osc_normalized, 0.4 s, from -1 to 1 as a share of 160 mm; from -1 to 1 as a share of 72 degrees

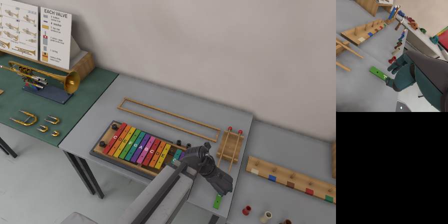R 566 -12 68, 5 1 -100, 30 -95 0, 18, tips 15 31 122, 24 64 123, 6 64 123, -9 32 78, -18 32 71. Base. Camera 130 -120 1000, 48 44 -76, 68 -73 1

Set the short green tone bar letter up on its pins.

[0.004, -0.056, -0.070, 0.000, 0.000, 0.000, 0.62, 0.000, 0.000, 0.000, 0.000, 0.000, 0.000, 0.000, 0.000, 0.000, 0.000, 0.000, 0.000, 0.000, 0.000, 0.000, 0.000, 0.000, 0.000]
